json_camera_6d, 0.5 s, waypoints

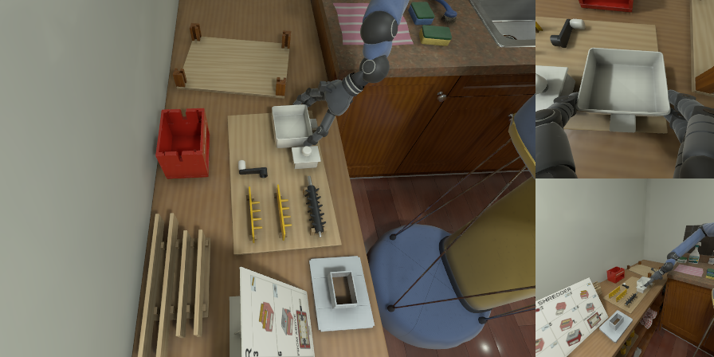R 118 -178 1033, -63 44 64, -9 -86 50, 133, tips 0 -80 176, 15 76 178, -15 76 178. Base. Camera 843, 2 -51 -86
{"arm": {"position": [0.118, -0.178, 1.033], "rotation": [-0.773, -0.258, -0.580, -0.091, -0.860, 0.502], "gripper": 0.133, "thumb": [0.000, -0.080, 0.176], "index": [0.015, 0.076, 0.178], "middle": [-0.015, 0.076, 0.178]}, "base": [0.000, 0.000, 0.000]}

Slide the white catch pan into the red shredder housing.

{"arm": {"position": [0.118, -0.178, 1.033], "rotation": [-0.772, -0.258, -0.581, -0.092, -0.859, 0.503], "gripper": 0.115, "thumb": [0.000, -0.042, 0.178], "index": [0.015, 0.045, 0.180], "middle": [-0.015, 0.046, 0.180]}, "base": [0.000, 0.000, 0.000]}
